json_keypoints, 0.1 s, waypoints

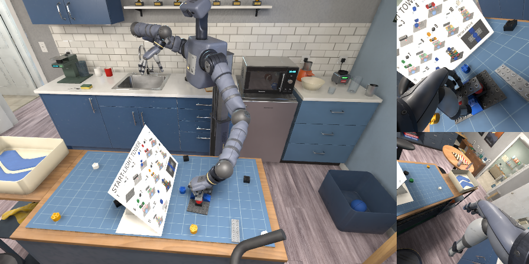R 372 9 447, 0 0 -100, 100 0 0, 96, tips 15 -12 123, 21 106 124, 4 106 125, -13 107 122, -28 104 102. L 352 631 54, -3 0 -100, -80 60 2, 16, tips 18 -25 106, 19 -67 108, 6 -44 63, -10 -43 56, -22 -41 51. Base. Camera 600 1169 819, -33 -75 -57, -91 41 -1
{"right": {"points": [372.1, 8.9, 567.1, 314.2, 9.1, 447.0, 430.2, 9.2, 447.1], "thumb": [14.9, -12.0, 123.1], "index": [21.1, 105.7, 124.2], "middle": [3.9, 106.3, 125.3], "ring": [-12.5, 106.7, 121.6], "little": [-28.2, 104.4, 102.2]}, "left": {"points": [355.2, 630.9, 173.7, 337.9, 641.7, 54.1, 366.3, 620.4, 53.4], "thumb": [18.4, -25.4, 106.4], "index": [18.7, -67.3, 107.6], "middle": [6.0, -44.5, 63.1], "ring": [-9.9, -43.1, 56.2], "little": [-21.8, -41.3, 51.0]}, "base": [0.0, 0.0, 0.000]}

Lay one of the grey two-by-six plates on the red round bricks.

{"right": {"points": [373.1, 10.1, 567.1, 315.1, 10.2, 447.1, 431.1, 10.2, 447.1]}, "left": {"points": [354.8, 631.0, 169.4, 336.1, 642.0, 49.9, 366.4, 619.3, 49.1], "thumb": [18.3, -23.3, 106.4], "index": [18.6, -69.3, 107.7], "middle": [6.1, -44.5, 63.1], "ring": [-10.0, -43.4, 56.1], "little": [-21.1, -40.5, 51.7]}, "base": [-0.3, 0.0, 0.000]}
